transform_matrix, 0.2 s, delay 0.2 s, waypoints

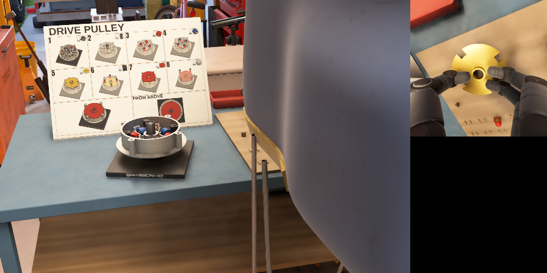R 708 -120 31, 4 8 -100, -46 -88 -9, 31, tips 0 -28 159, 15 26 160, -15 25 160. Camera -428 410 534, 87 -26 -42, -30 -95 -2
matrix: 0.888 -0.458 0.042 0.708 -0.460 -0.884 0.085 -0.120 -0.001 -0.095 -0.995 0.031; gripper: 0.031; thumb: 0.000 -0.028 0.159; index: 0.015 0.026 0.160; middle: -0.015 0.025 0.160

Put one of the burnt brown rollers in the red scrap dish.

matrix: 0.885 -0.463 0.045 0.708 -0.465 -0.881 0.085 -0.120 0.000 -0.096 -0.995 0.068; gripper: 0.032; middle: -0.015 0.026 0.160
